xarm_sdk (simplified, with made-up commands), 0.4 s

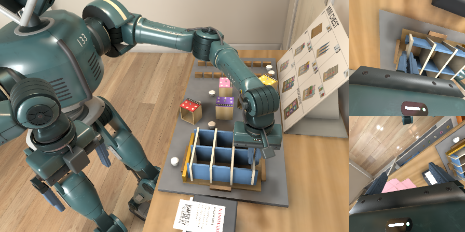R 373 -195 257, 0 0 -100, 0 100 0, 110. L 586 156 90, 0 1 -100, -91 -42 0, 5. Base. Camera 749 -303 706, -50 54 -68, 79 60 -11
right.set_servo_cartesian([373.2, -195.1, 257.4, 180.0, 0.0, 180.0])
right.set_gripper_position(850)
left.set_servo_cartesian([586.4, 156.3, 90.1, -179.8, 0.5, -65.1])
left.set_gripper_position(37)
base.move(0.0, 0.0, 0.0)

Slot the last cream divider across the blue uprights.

left.set_servo_cartesian([586.4, 156.3, 73.2, -179.8, 0.5, -65.0])
left.set_gripper_position(184)
base.move(-0.1, 0.1, 0.0)
